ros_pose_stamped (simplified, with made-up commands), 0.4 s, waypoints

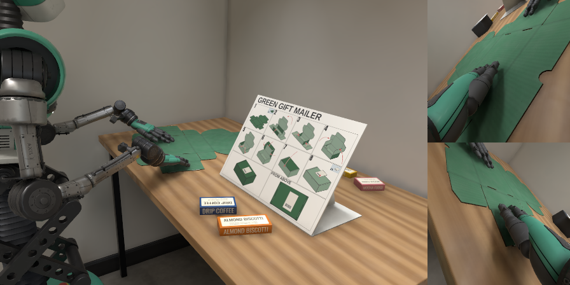R 443 -108 746, 15 11 -98, 80 57 19, 32, tips 55 104 74, 27 145 94, 4 158 97, -18 147 95, -40 120 89. L 515 231 748, 15 -13 -98, -71 67 -20, 31, tips 56 -104 74, 25 -144 97, 3 -156 99, -18 -145 97, -40 -123 86. Base. Camera 10 -1130 1265, 49 81 -32, 85 -52 1
right_pose: {position: {x: 0.4426, y: -0.1078, z: 0.7459}, orientation: {x: 0.456, y: 0.885, z: 0.083, w: 0.044}}
right_gripper: {position: 0.0325}
right_thumb: {thumb_x: 0.0555, thumb_y: 0.1040, thumb_z: 0.0744}
right_index: {index_x: 0.0269, index_y: 0.1453, index_z: 0.0942}
right_middle: {middle_x: 0.0041, middle_y: 0.1576, middle_z: 0.0966}
right_ring: {ring_x: -0.0180, ring_y: 0.1469, ring_z: 0.0947}
right_little: {little_x: -0.0396, little_y: 0.1203, little_z: 0.0885}
left_pose: {position: {x: 0.5147, y: 0.2307, z: 0.7476}, orientation: {x: -0.395, y: 0.913, z: -0.089, w: 0.045}}
left_gripper: {position: 0.0309}
left_thumb: {thumb_x: 0.0557, thumb_y: -0.1039, thumb_z: 0.0742}
left_index: {index_x: 0.0251, index_y: -0.1439, index_z: 0.0966}
left_middle: {middle_x: 0.0031, middle_y: -0.1558, middle_z: 0.0992}
left_ring: {ring_x: -0.0181, ring_y: -0.1446, ring_z: 0.0969}
left_little: {little_x: -0.0397, little_y: -0.1228, little_z: 0.0855}
base: {forward: 0.0000, left: 0.0000, turn_left: 0.000}

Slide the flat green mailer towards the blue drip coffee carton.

right_pose: {position: {x: 0.4125, y: -0.1415, z: 0.7408}, orientation: {x: 0.445, y: 0.892, z: 0.071, w: 0.034}}
right_gripper: {position: 0.0166}
right_thumb: {thumb_x: 0.0556, thumb_y: 0.1036, thumb_z: 0.0743}
right_index: {index_x: 0.0270, index_y: 0.1419, index_z: 0.0986}
right_middle: {middle_x: 0.0028, middle_y: 0.1473, middle_z: 0.1084}
right_ring: {ring_x: -0.0178, ring_y: 0.1418, ring_z: 0.1002}
right_little: {little_x: -0.0403, little_y: 0.1226, little_z: 0.0853}
left_pose: {position: {x: 0.4714, y: 0.2064, z: 0.7432}, orientation: {x: -0.370, y: 0.925, z: -0.081, w: 0.036}}
left_gripper: {position: 0.0285}
left_thumb: {thumb_x: 0.0565, thumb_y: -0.1042, thumb_z: 0.0743}
left_index: {index_x: 0.0282, index_y: -0.1449, index_z: 0.0927}
left_middle: {middle_x: 0.0060, middle_y: -0.1506, middle_z: 0.1054}
left_ring: {ring_x: -0.0170, ring_y: -0.1449, ring_z: 0.0982}
left_little: {little_x: -0.0400, little_y: -0.1233, little_z: 0.0853}
base: {forward: -0.0003, left: -0.0001, turn_left: 0.000}
